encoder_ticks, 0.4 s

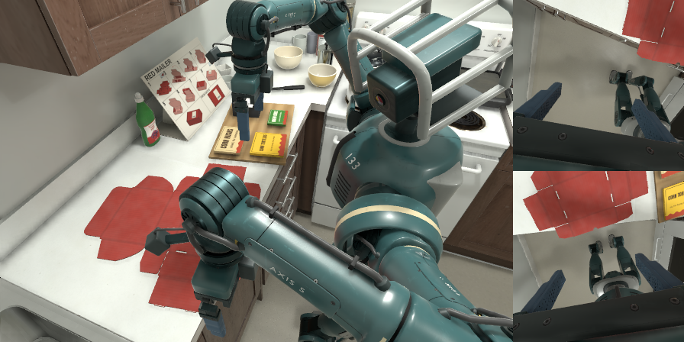R joints 145 6 -103 78 -36 98 -111, 352 27 396, 0 0 -100, 0 -100 0, 110. L joints 19 126 5 113 132 -97 22, 291 383 322, 0 0 -100, 0 -100 0, 110. Torso joints 443. Base. Camera 183 587 788, 20 -70 -69, -97 -25 -3
3693,2120,880,2932,1636,3160,782,110,2260,3484,2101,3339,3552,942,2294,110,443,0,0,2048

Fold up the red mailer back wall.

3694,2123,880,2935,1636,3159,783,110,2262,3485,2101,3340,3552,941,2295,110,443,23,26,2061
